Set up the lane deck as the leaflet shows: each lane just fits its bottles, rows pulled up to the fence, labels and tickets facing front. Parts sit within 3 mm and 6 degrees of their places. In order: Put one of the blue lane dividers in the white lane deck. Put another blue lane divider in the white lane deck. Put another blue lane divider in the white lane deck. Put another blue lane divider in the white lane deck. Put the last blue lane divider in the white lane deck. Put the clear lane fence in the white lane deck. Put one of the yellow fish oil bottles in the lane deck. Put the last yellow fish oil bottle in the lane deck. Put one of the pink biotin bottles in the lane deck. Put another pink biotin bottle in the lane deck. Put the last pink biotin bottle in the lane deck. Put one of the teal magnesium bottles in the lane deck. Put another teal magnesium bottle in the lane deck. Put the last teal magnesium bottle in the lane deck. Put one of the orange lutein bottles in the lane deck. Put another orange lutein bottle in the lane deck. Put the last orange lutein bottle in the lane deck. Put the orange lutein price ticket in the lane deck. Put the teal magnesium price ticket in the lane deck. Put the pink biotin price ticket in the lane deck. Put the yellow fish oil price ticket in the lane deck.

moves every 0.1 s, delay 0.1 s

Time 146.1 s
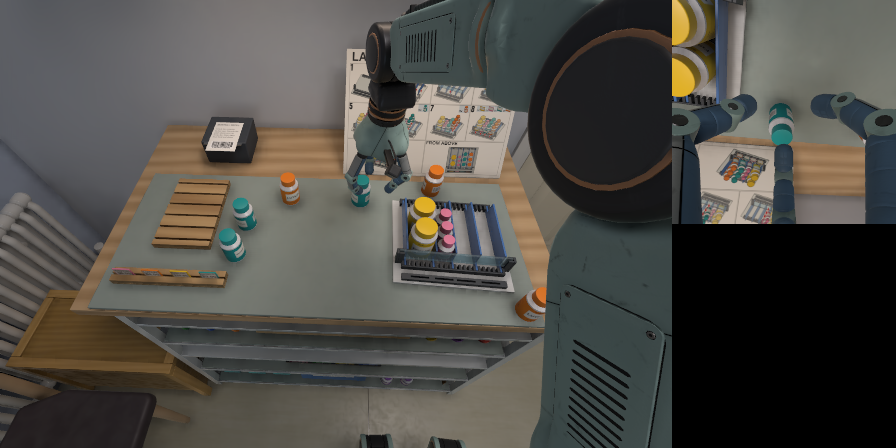C554 R514622364495600500409496541051t500466646i529517646m471516646e539526286 E503554

R446503503500505499500
R447504503500505499500
R446505503500505499500
R447507502500504499500
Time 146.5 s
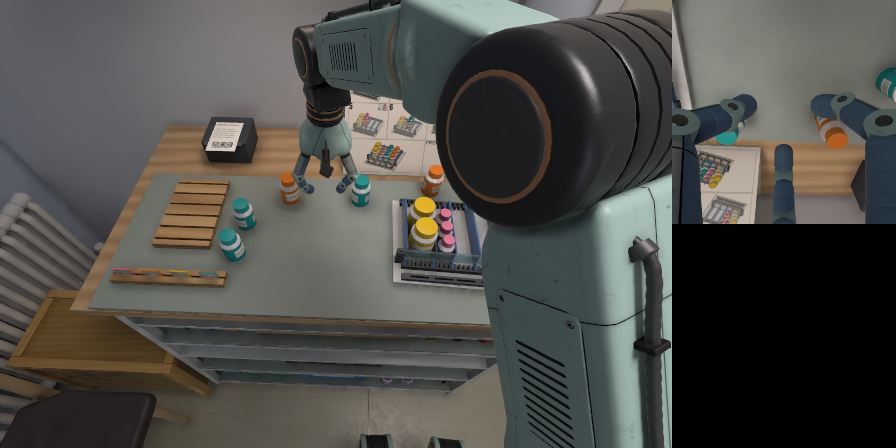C554 R490623365497600500412498548051t500466646i529517646m471516646e528533291 E503554

R448508502500504500500
R447510503501504500500
R448512503501504499500
R450514502500503499500
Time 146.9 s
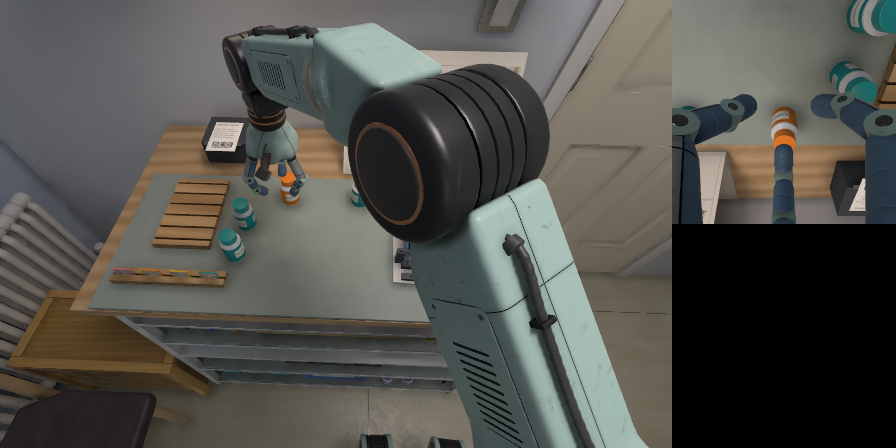C554 R468627367499600500415499553051t500466646i529517646m471516646e515543296 E503554

R458516502500502500500
R468517502
R481515502
R491512501
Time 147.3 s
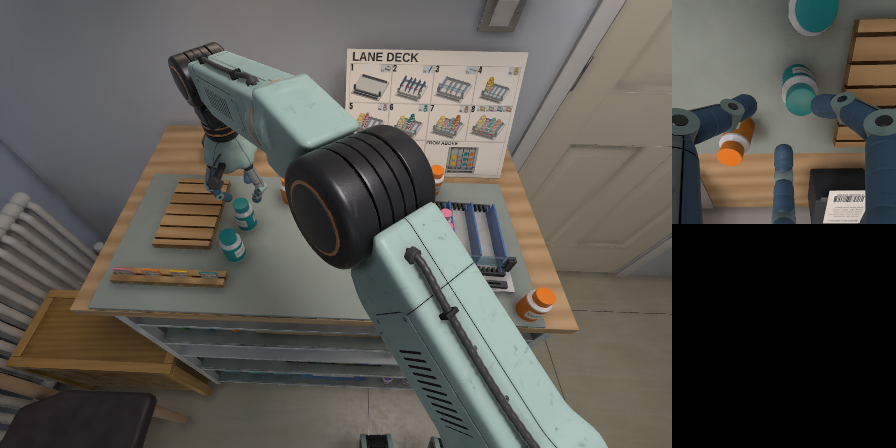C554 R449634367501600500417501556051t500466646i529517646m471516646e503559299 E503554

R496507500
hold
hold
R501500500500501500500
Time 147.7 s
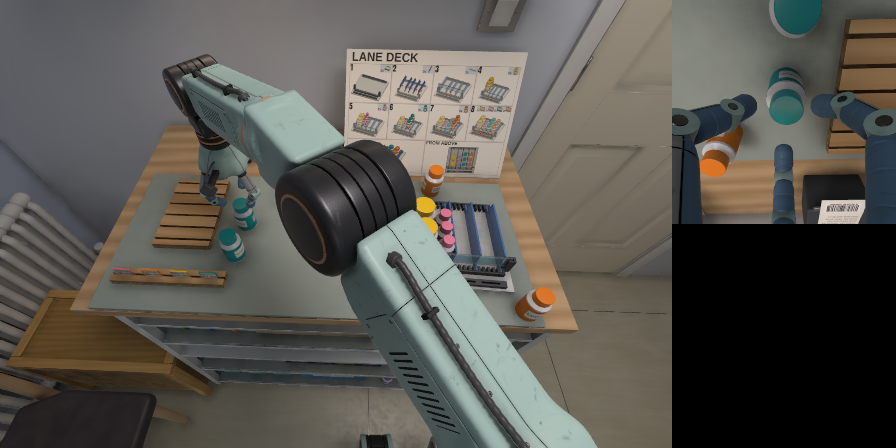C554 R447637367500600500417500556051t500466646i529517646m471516646e501562300 E503554

hold
hold
R499503502
R497507502
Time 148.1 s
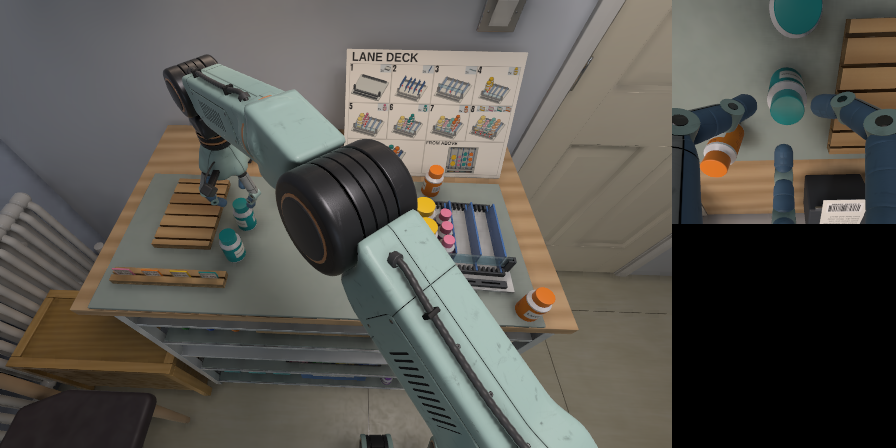C554 R447637367500600500418500557051t500466646i529517646m471517646e501562300 E503554

R498513502
R499516501
R500514500
R500509500
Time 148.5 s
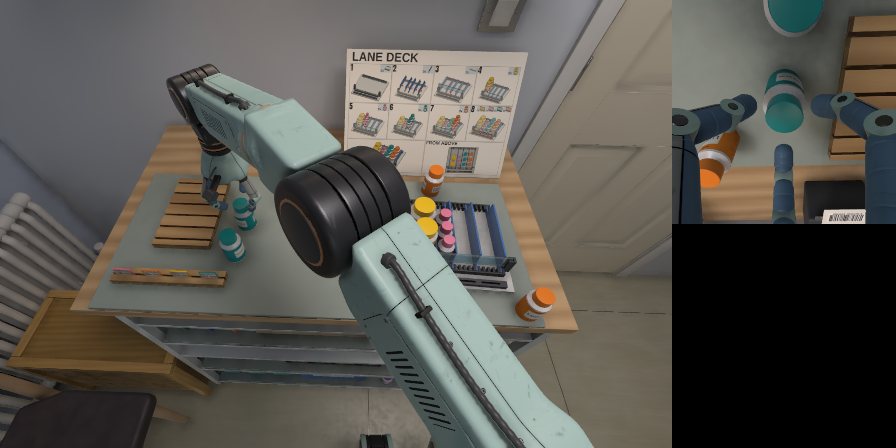C554 R446642368500600500418500557051t500466646i529517646m471516646e500565301 E503554

R500505500
hold
hold
Rt500504500i496498500m504498500
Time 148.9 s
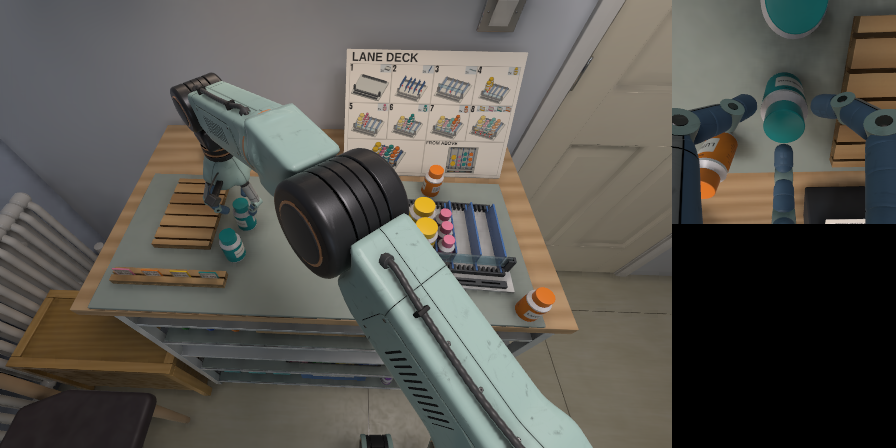C554 R446645368500600500418500557051t500466646i529517646m471516646e500566301 E503554

hold
Rt500504500i496498500m504498500
Rt500504500i496498500m504498500
Rt500504500i496498500m504498500
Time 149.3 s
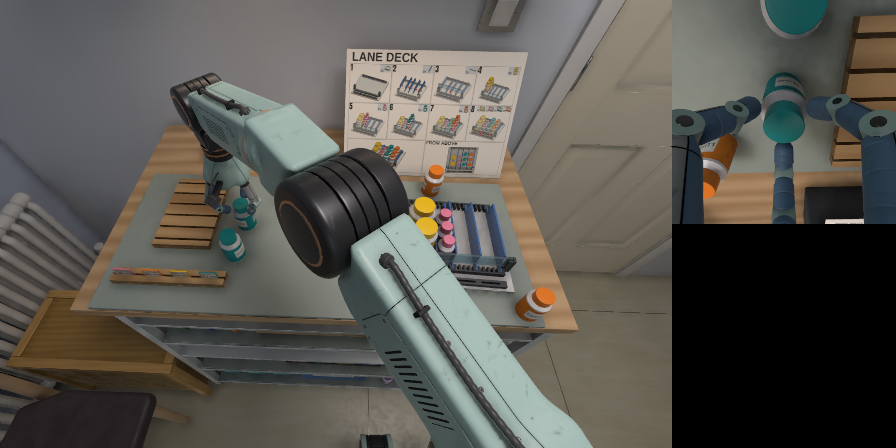C554 R446645368500600500418500557043t500471646i525515646m475515646e500566301 E503554

Rt500504500i496498500m504498500
Rt500504500i496498500m504498500
Rt500504500i496498500m504498500
Rt500504500i496497500m504498500
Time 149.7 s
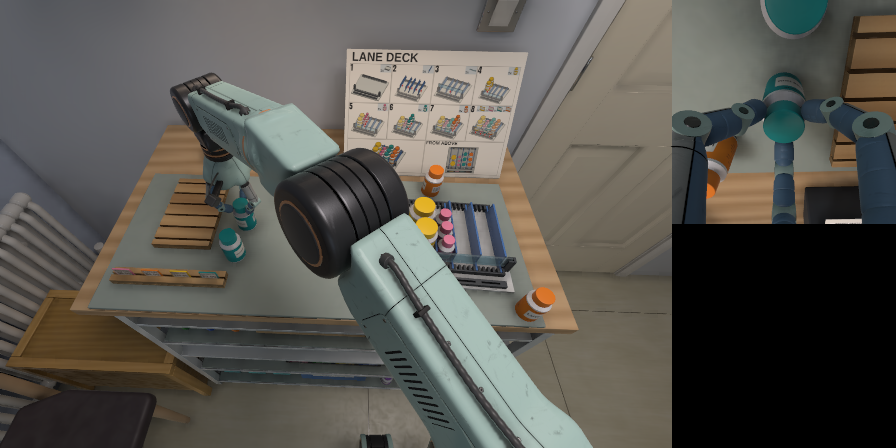C554 R446645368500600500418500557033t500476646i521513646m479512646e500566301 E503554

Rt500499500i501500500m504497500
Rt500503499i496497498m504498498
Rt500508497i490494495m509495495
Rt500510496i488494495m509495495
hold
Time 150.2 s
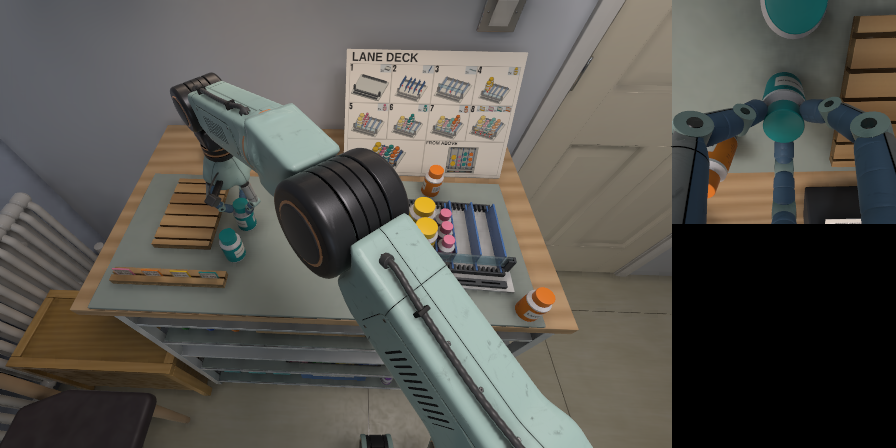C554 R446645368500600500418500557030t500477647i520511646m481511646e500566301 E503554

Rt500508497
Rm509494496
Ri490493496
R500498500
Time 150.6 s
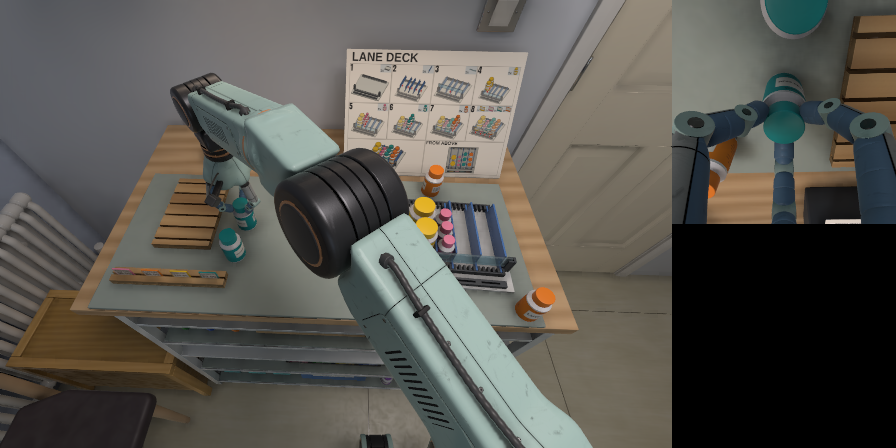C554 R446645368500600500418500557029t500478646i519512646m481511646e500566301 E503554

R500493500
R502486500
R508477498500499500500
R515471497i490493495m511495496
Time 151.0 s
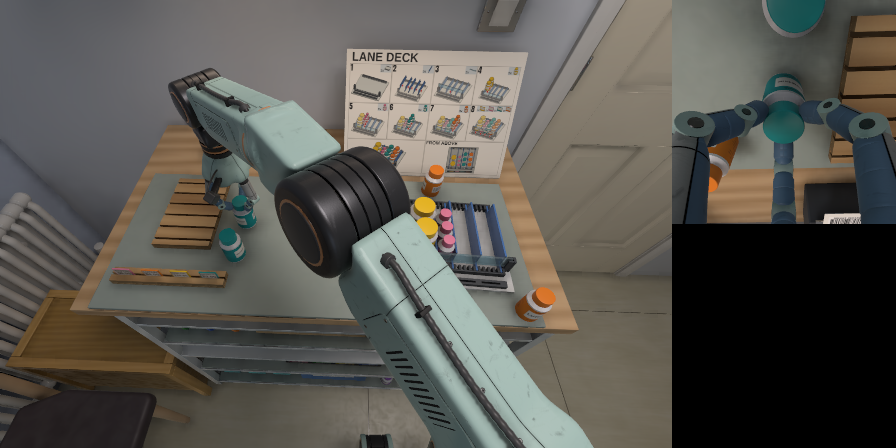C554 R446642368500600500418500557029t500477646i519512646m481511646e500565301 E503554

R527468495500498500500t500510496i488492494m512494495
R537470493500497500500t500511495i487492493m513493493
R544473492500496500500i486491493m514492493
R546477491499494500500
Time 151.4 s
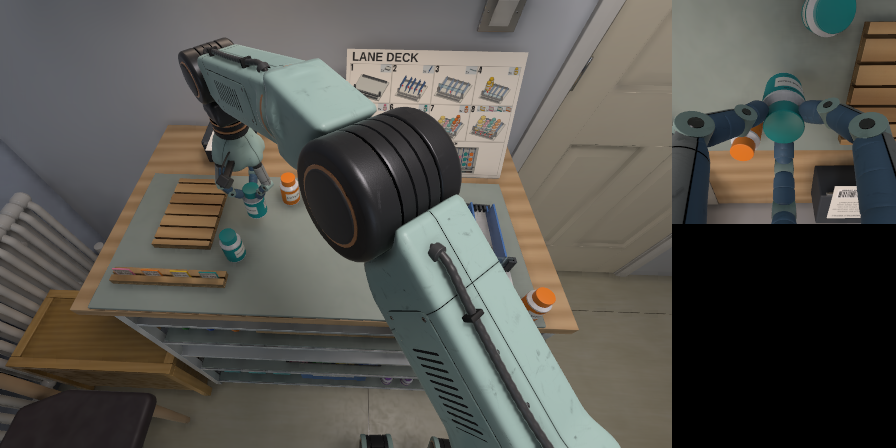C554 R457629366500600501416499554028t500477646i519511646m482511646e509550297 E503554

R548481491499494499500
R550483492500494499500
R551486491500493499500
R550488491499493500500
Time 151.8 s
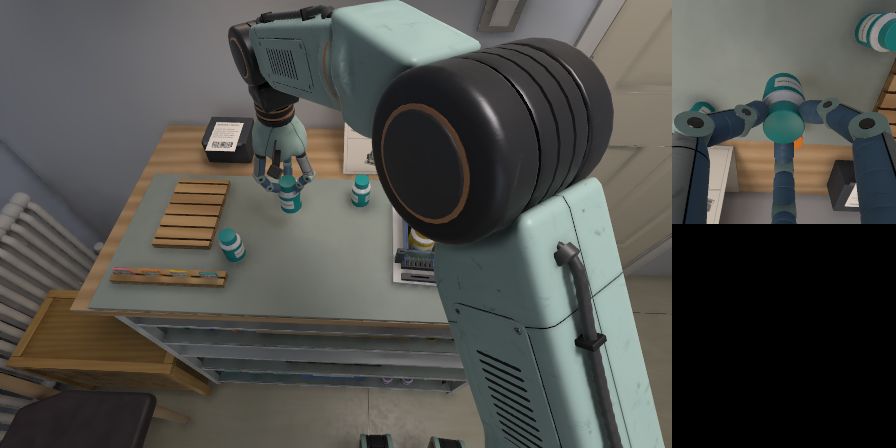C554 R478620362500600501411499546028t500477646i519511646m482511646e522534290 E503554

R550489491499494500500
R551491491500494499500
R550493491500494499500
R550494491499494499500
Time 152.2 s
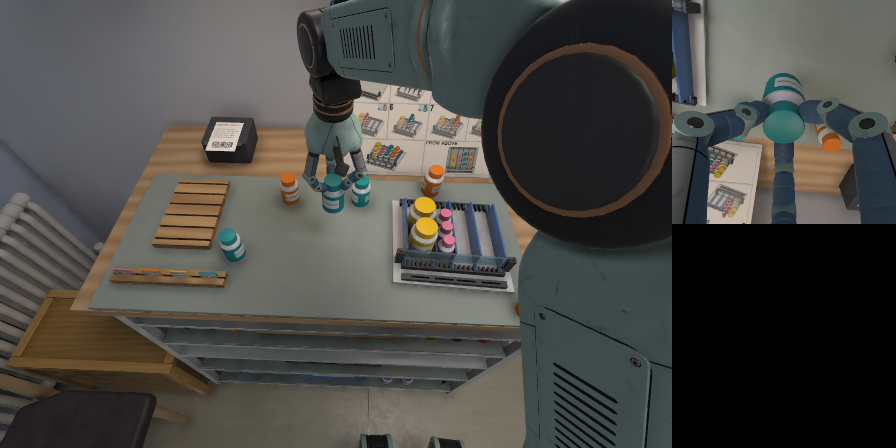C554 R500616358499600501407499537028t500477646i519511646m482511646e534524282 E503554

R551495491499493499500
R551496491500493499500
R551497491500494499500
R551498491499494499500
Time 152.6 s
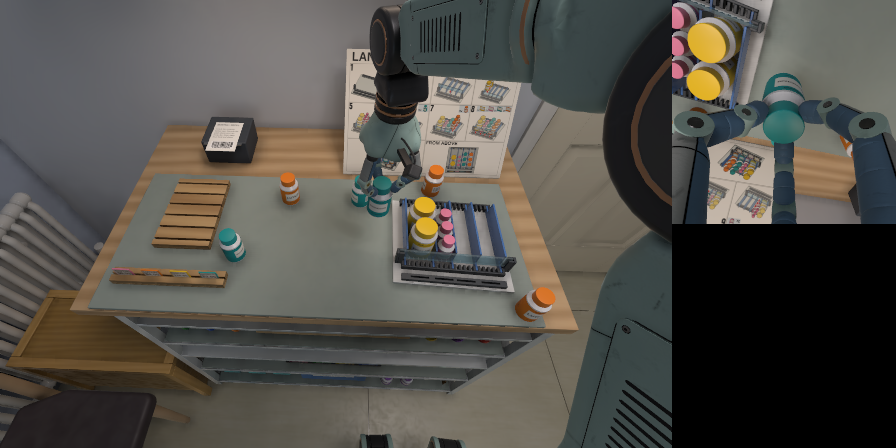C554 R523613354499600500404499528028t500477646i519511646m482511646e543518275 E503554

R551500491499494500500
R551502491500494500500
R551504491500494499500
R550507492500495499500
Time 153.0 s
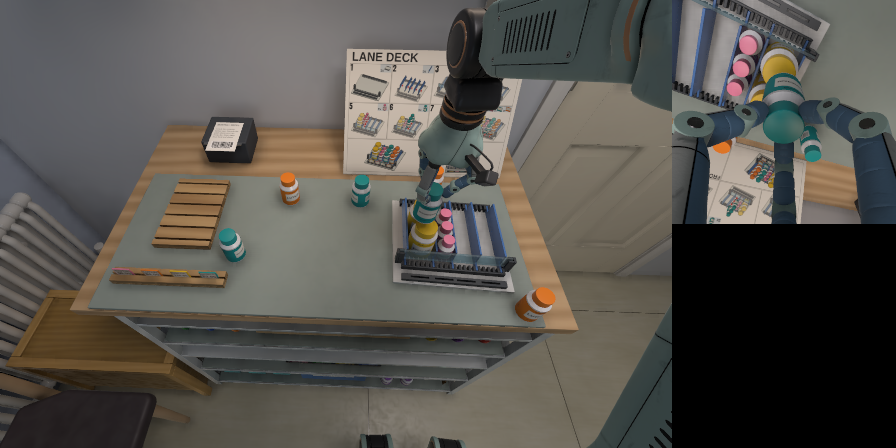C554 R545613350499600500402499519028t500477646i519511646m482511646e550516270 E503554

R547513492500497499500
R541518493500498499500
R528523495
R514525498
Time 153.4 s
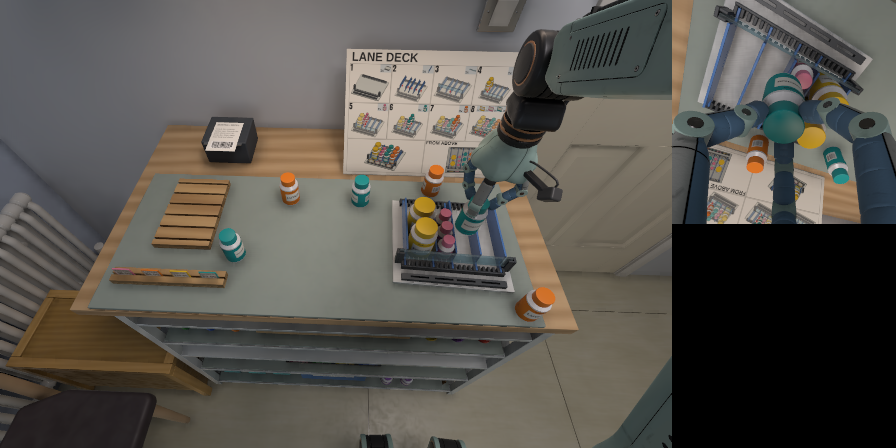C554 R566619346499600500401499513028t500477646i519511646m482511646e555515269 E503554

R505521499
R501514500
R500507500i485492493m513492494
hold
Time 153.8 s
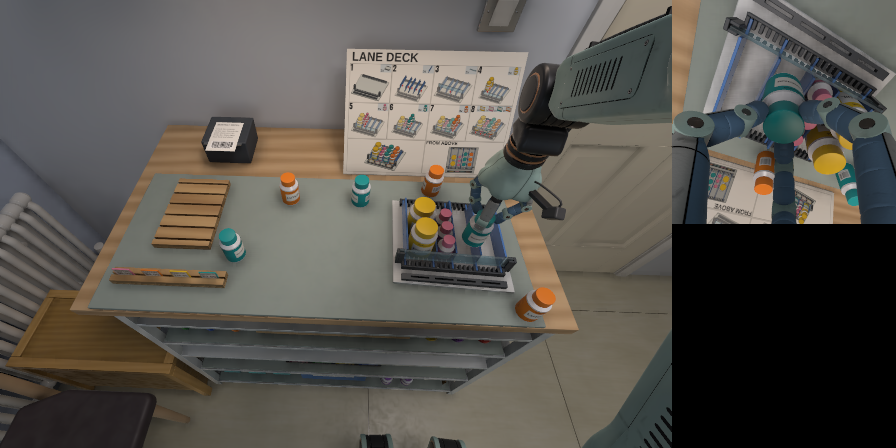C554 R570628346500600500401500513028t500477646i519511646m482511646e557517273 E503554

R500500500
hold
R499500500
R497502499
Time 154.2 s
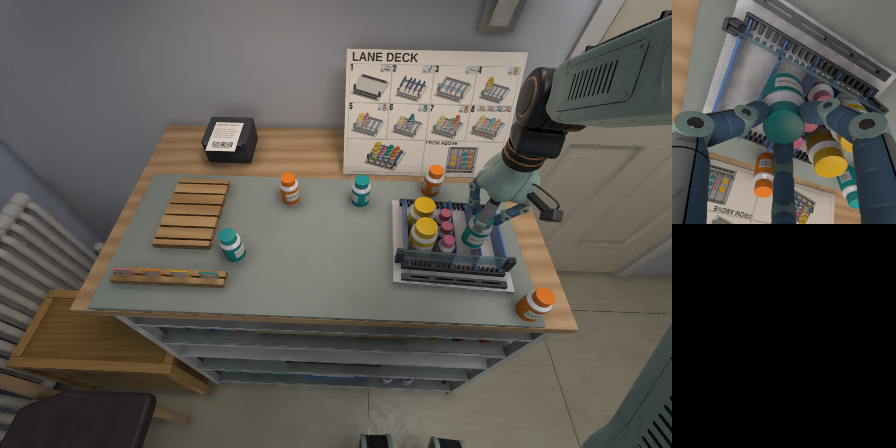C554 R570628346500600500401500513028t500478646i519511646m481510646e557518273 E503554

R495505499499500499500
R496509499
R498513499
R499518498
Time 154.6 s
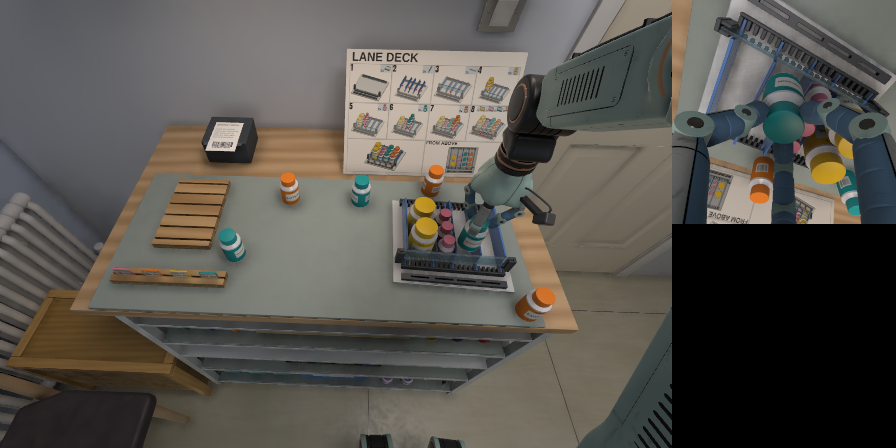C554 R568631345501600499401501513028t500478646i519511646m481510646e556518275 E503554

R500521498
R500520498
R500515498
R500509499
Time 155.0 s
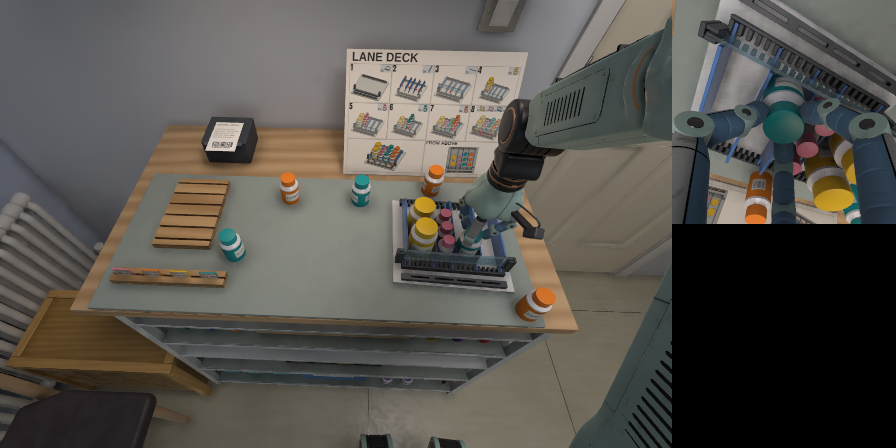C554 R568640344501600499401501513028t500478646i519512646m481510646e557520278 E503554

R500505500
R500502500
R500501500
hold
hold
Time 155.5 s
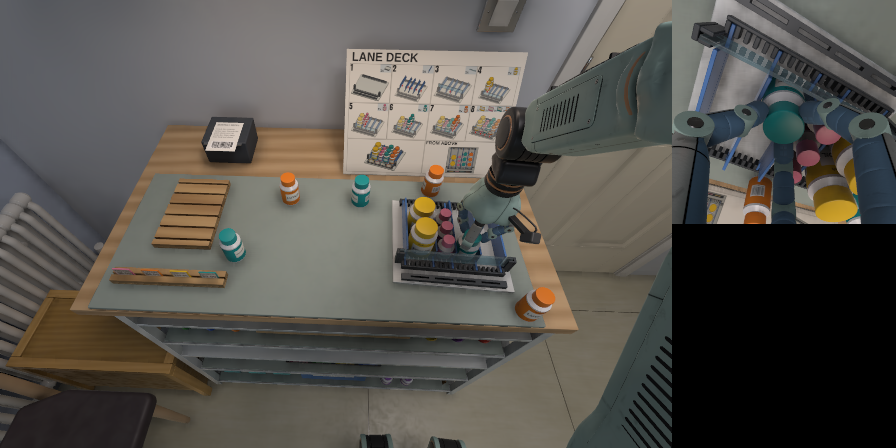C554 R568642344501600499401501513028t500478646i519511646m481510646e557521280 E503554

Rt500506498i493495497m507496497
Rt500501500i499500500m501500500
Rt500498500i502501500m498501500
Rt500496500i503502500m496502500
Ri503502500
Rt500497500
Ri502501500m498502500
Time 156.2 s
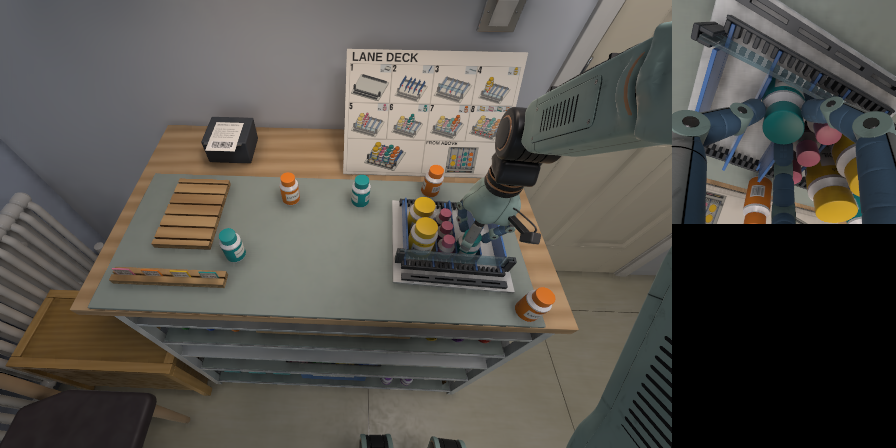C554 R568642344501600499401501513035t500474646i522513646m478512646e557521280 E503554

Ri502501500m498502500
Rt500499500
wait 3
R500493500
R499486500t500495500i505502500m495503500
